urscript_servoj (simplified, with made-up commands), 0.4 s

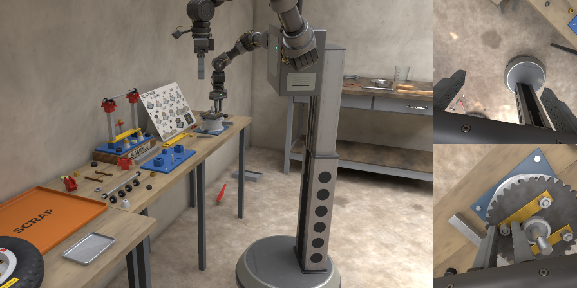R joints 76 79 -112 86 -54 0 -30, 356 -627 125, 0 0 -100, 79 62 0, 20. L joints -26 140 38 111 -72 40 146, 448 374 540, 0 0 -100, 0 -100 0, 110. Torso joints 899. Base. Camera 434 1746 785, -3 -94 -35, -100 3 0
right: servoj([1.3209, 1.3754, -1.9532, 1.5086, -0.9407, -0.0086, -0.5268])
right: rq_move(208)
left: servoj([-0.4588, 2.4396, 0.6689, 1.9441, -1.2543, 0.6969, 2.5488])
left: rq_move(0)
set_torso([0.899])
set_base([0.000, 0.000, 0.0000])

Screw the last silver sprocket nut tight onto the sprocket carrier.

right: servoj([1.3477, 1.3632, -2.0059, 1.4998, -0.9183, 0.0001, -1.4514])
left: servoj([-0.4653, 2.4350, 0.6693, 1.9512, -1.2486, 0.6871, 2.5559])
set_torso([0.903])
set_base([0.000, 0.000, 0.0003])
